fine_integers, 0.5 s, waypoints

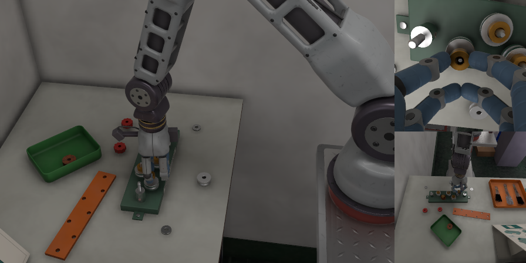R 681 -102 68, -1 1 -100, 17 -99 -1, 16, tips 19 -16 147, 18 16 146, -18 7 143, -18 -6 143. Base. Camera 441 735 972, 13 -73 -67, -99 -16 -2
68121,-10166,6799,-31234,-2639,120,1648,1877,-1626,14659,1842,1621,14600,-1842,694,14297,-1842,-561,14290,0,0,0

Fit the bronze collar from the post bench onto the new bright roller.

68097,-10172,5754,-31237,-2640,101,194,1875,-582,14279,1842,174,14037,-1842,279,14059,-1842,-87,14015,9,0,0
